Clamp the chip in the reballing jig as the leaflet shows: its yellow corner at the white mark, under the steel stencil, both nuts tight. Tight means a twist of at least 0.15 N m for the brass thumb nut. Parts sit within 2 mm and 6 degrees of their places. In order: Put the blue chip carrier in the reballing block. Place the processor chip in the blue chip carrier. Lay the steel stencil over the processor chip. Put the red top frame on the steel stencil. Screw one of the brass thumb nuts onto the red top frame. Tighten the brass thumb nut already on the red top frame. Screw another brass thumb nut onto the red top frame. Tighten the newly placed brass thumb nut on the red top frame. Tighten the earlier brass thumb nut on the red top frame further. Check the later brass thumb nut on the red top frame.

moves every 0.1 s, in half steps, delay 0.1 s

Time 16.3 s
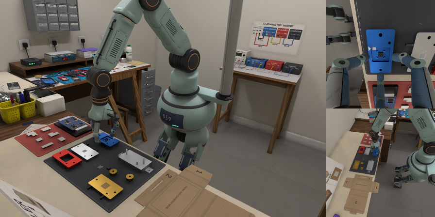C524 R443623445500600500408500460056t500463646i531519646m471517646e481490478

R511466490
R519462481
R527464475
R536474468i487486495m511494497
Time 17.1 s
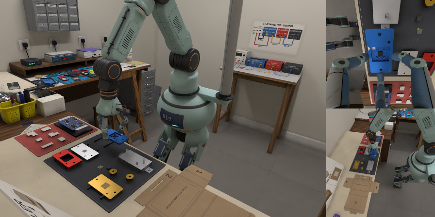C524 R455613434500600500408500460056t500462646i533518646m472517646e490484478

R543498461
R543496461
R543496461
R540498461i486486494m508494497
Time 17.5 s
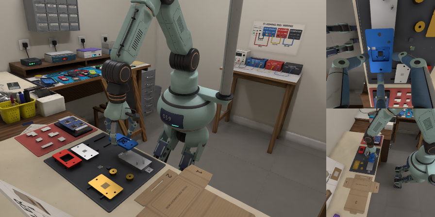C524 R465612425500600500408500460056t500462646i533518646m472517646e495484474

R540500461
R537504466
R531510472
R523512479
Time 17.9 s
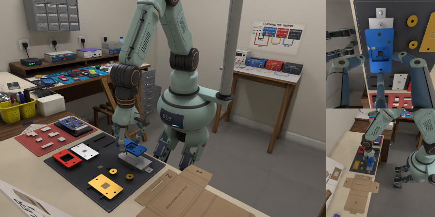C524 R473613417500600500408500460056t500462646i533517646m472517646e498485470

R516510486
hold
R503500499
hold
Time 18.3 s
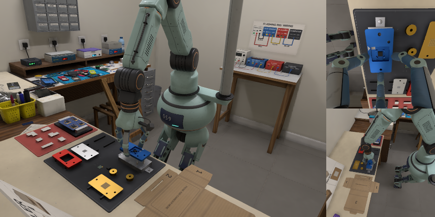C524 R476615415500600500408500460056t500462646i533517646m472517646e499487468

R500500500t501513497m507494498
hold
R498504499498502499500
R498506499t501514496i485487494m507495498
R499508502499504497500
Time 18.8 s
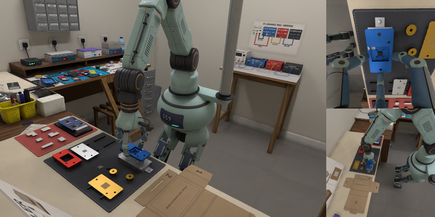C524 R476615415501600499408500461056t500462646i533517646m471516646e499487467

R499506502498504496500
R500504500
hold
hold
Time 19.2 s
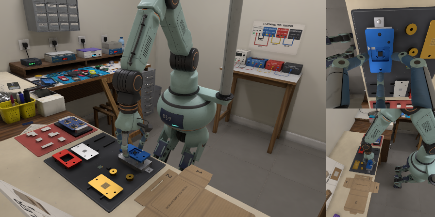C524 R476616415502600498407501462056t500462646i532518646m471516646e498488467

hold
R500502500t501514496i485486494m506495498
R500504500
R500504500
R500506500
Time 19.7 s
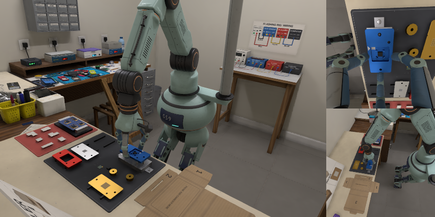C524 R476617415502600498407501462056t500462646i532518646m471516646e498488467

R500506500
R500506500
R500506500
R500506500502500501500
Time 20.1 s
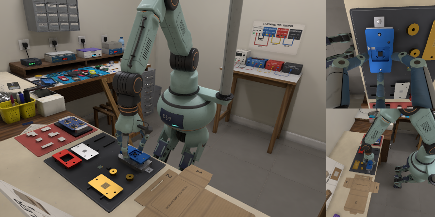C524 R476618415502600499407502462056t500462646i532518646m471516646e498489466

hold
R501502498
hold
R500500500
hold
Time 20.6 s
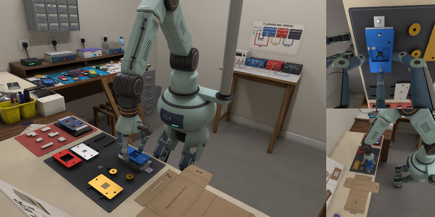C524 R476619415502600499407501462056t500462646i532518646m471516646e498489465

hold
R500502500
hold
R500504500
R500506500
R500508500
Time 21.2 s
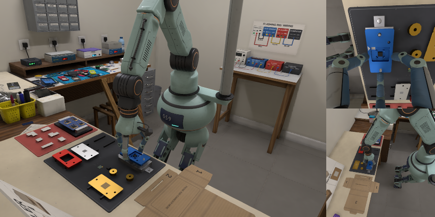C524 R476620415502600499407501462056t500462646i532518646m471516646e498490465

R500508500t501514496i486486494m505496498
R500508500
R501506498
R501504498
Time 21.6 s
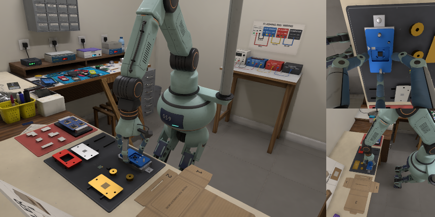C524 R476622415502600499407501462056t500462646i532518646m471516646e497491464

R500504500
hold
Ri488486495
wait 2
Rt500507498i494493498m503498499
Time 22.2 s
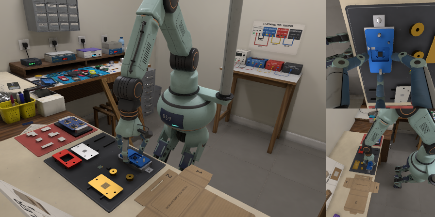C524 R476622415502600499407501462057t500461646i532517646m470516646e497491464

Rt500499500i499500500m500500501
Rt500498500i502501500m498501500
Rt500496500i504502500m496502500
R501502498t500490500i509505500m488507500
Rt500488500i511506500m484510500
Rt500493500i508505501m490507501
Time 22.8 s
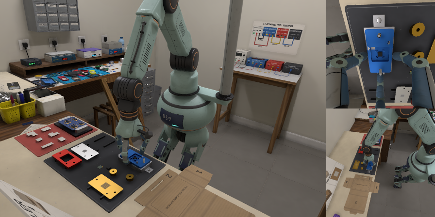C524 R476622414502600499407501462068t500456646i537520646m466519646e497491464

Rt500498500
hold
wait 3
R500496500
R502490501
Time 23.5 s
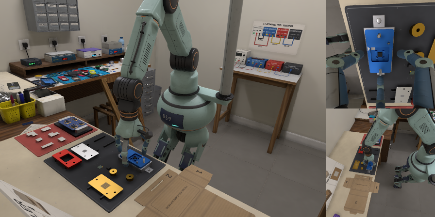C524 R476622414502600499407501462087t500449647i545525647m455525647e497491464

R502484501500498500500
R500476500499496502500
R500470500501496503500
R500468500
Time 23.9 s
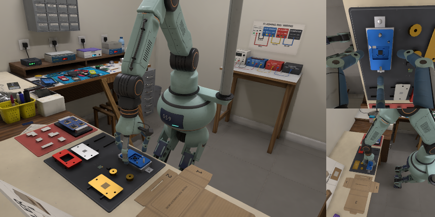C524 R476619415501600499408501461087t500449647i545525647m455525647e498489466

R500474500502500501500
R500484500
R498492499
hold
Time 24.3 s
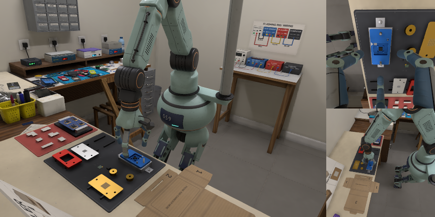C524 R476613415500600500408500460087t500449647i545525647m455525647e500486468

R500500500
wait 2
Rt500499500i501501500m499501500
Rt500491502i507505501m493505501
Rt500483503i517510502m483510502
Rt500475500i522513500m478513500
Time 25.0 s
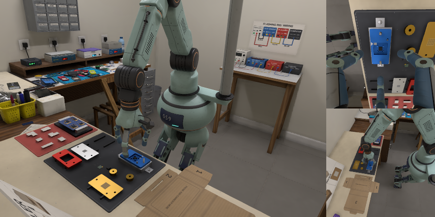C524 R476613415500600500408500460098t500443648i549528648m451528648e500486468

Ri519511498m481510498
Rt500486498
hold
Rt500497499
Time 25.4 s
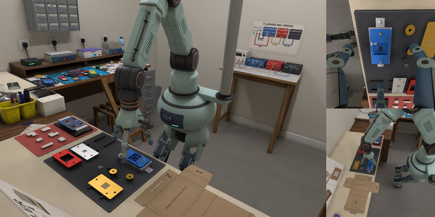C524 R476613415500600500408500460142t500420647i570540647m430540647e500486468

Rt500501500m500501500
R495500497t500513500i489494500m511494500
R487502494m511494500
R477504488t500510499i490495499m509495499
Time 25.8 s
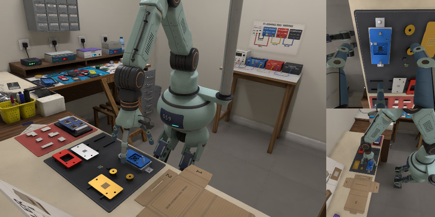C524 R476613414500600500408500460141t500421647i568539647m432539647e499486468

R467504482t500506499i491495499m509495499
R457502478t500506500i490494500m510494500
R447502475t500506500i489493500m511494500
R446506474t500506500i489493500m511494500
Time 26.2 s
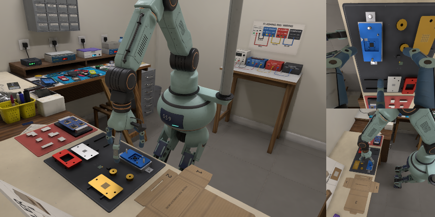C524 R469614411500600500408500460111t500434647i554531646m446531646e496490466

R446514474t500507500i489494500m511494500
R449520476t500508500i489494498m511494499
R455520477t500509500i489494494m510494494
R462514481t500509500i490494490m510494490
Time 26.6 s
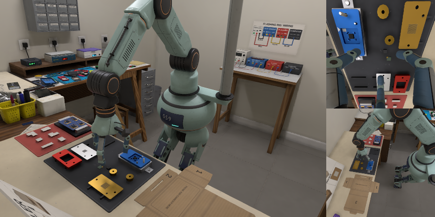C524 R457616405501600500408501460085t500443647i540523646m459524646e490497462

R473508486t500509500i489494489m511494488
R485506493t500511496i490494492m510494492
R494504499t500512492i491495496m509494496
Rt500512489i492495499m508495499
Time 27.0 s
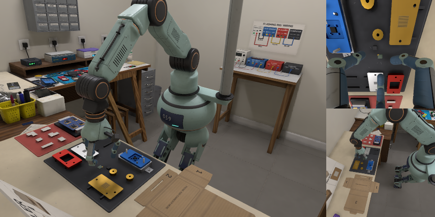C524 R451619402501600500408501460055t500455646i526515634m473516634e487502460

Rt500512490
Rt500510494m504498500
Rt500507497
Rt500505499
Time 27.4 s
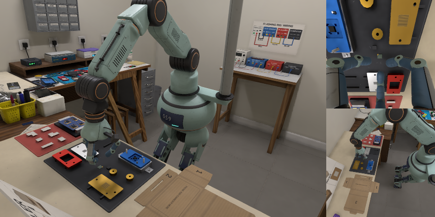C524 R451619402500600500408500460033t500471634i519511633m481511633e487502460

Rt500505500
Ri499500499m501500499
R500502500t500504499i496498498m504498498
R500504500t500501499i498499499m502499499
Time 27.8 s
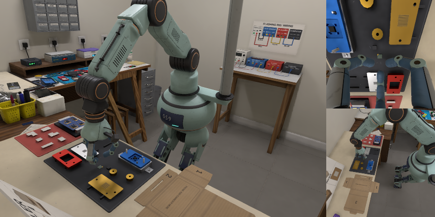C524 R451619402500600500408500460027t500477633i518510633m482510633e487502460

R501510498t500501500i501500501m499500501
R501514498i502501501m498501501
R500518500
R502522501
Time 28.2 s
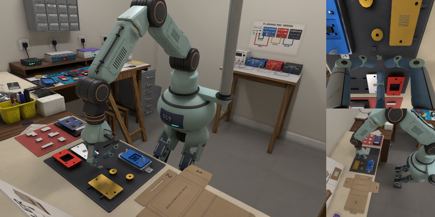C524 R451621402500600500408500460024t500479633i517510633m483510632e487503459

R502524501
R500520500
R500514500
R502512501
